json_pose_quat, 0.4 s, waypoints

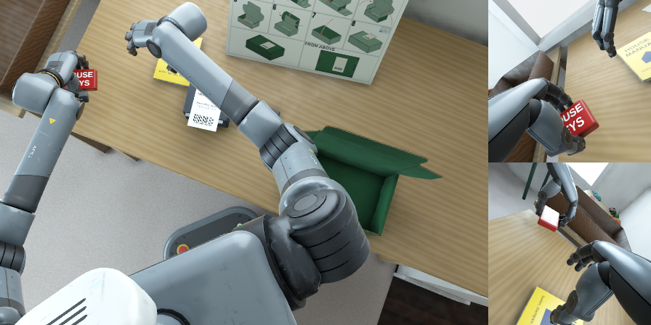R 630 -89 873, 2 3 -100, 66 75 4, 80, tips 17 -1 123, 28 95 124, 6 95 125, -17 95 121. L 647 108 860, 0 0 -100, -93 37 0, 50, tips 17 -12 124, 26 -79 125, 6 -79 125, -15 -79 121. Base. Camera 125 -129 1888, 15 -6 -99, -39 -92 0
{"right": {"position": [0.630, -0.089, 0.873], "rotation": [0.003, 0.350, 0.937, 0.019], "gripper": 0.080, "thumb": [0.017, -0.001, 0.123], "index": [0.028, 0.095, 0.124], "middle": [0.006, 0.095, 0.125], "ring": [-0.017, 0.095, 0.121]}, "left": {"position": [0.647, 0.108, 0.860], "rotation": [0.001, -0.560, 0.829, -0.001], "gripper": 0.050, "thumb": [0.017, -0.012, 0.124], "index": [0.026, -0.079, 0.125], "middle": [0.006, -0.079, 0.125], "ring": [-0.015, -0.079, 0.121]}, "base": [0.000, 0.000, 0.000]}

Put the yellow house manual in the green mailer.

{"right": {"position": [0.636, -0.121, 0.855], "rotation": [0.003, 0.328, 0.945, 0.018], "gripper": 0.096, "thumb": [0.017, -0.022, 0.117], "index": [0.031, 0.115, 0.118], "middle": [0.006, 0.116, 0.119], "ring": [-0.019, 0.116, 0.116]}, "left": {"position": [0.647, 0.107, 0.860], "gripper": 0.035, "thumb": [0.019, -0.033, 0.121], "index": [0.025, -0.067, 0.124], "middle": [0.006, -0.071, 0.123], "ring": [-0.015, -0.077, 0.120]}}
